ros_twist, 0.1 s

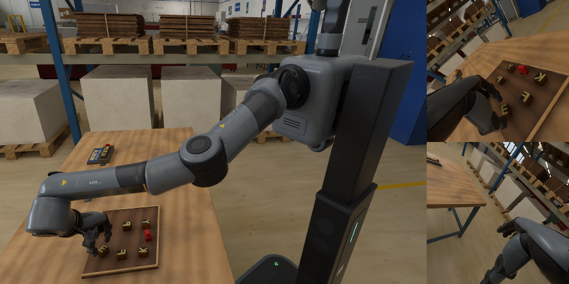R 431 -259 1065, 0 0 -100, 100 0 0, 96, tips 17 -13 122, 29 106 123, 6 107 125, -18 107 121. L 263 683 871, 1 -1 -100, -67 75 -1, 18, tips 17 -22 123, 26 -70 125, 6 -44 75, -13 -41 66. Base. Camera -327 781 1445, 68 -60 -43, -65 -76 2

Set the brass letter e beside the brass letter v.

right_twist: {linear: {x: 0.000, y: 0.000, z: 0.000}, angular: {x: 0.00, y: 0.00, z: 0.00}}
right_gripper: {position: 0.096}
right_thumb: {thumb_x: 0.000, thumb_y: 0.000, thumb_z: 0.000}
right_index: {index_x: 0.000, index_y: 0.000, index_z: 0.000}
right_middle: {middle_x: 0.000, middle_y: 0.000, middle_z: 0.000}
right_ring: {ring_x: 0.000, ring_y: 0.000, ring_z: 0.000}
left_twist: {linear: {x: 0.003, y: -0.002, z: -0.043}, angular: {x: 0.00, y: 0.00, z: 0.00}}
left_gripper: {position: 0.018}
left_thumb: {thumb_x: -0.001, thumb_y: -0.009, thumb_z: 0.000}
left_index: {index_x: 0.000, index_y: 0.000, index_z: 0.000}
left_middle: {middle_x: 0.000, middle_y: 0.000, middle_z: 0.000}
left_ring: {ring_x: 0.000, ring_y: 0.000, ring_z: 0.000}
cmd_vel: {linear: {x: 0.000, y: 0.000}, angular: {z: 0.00}}
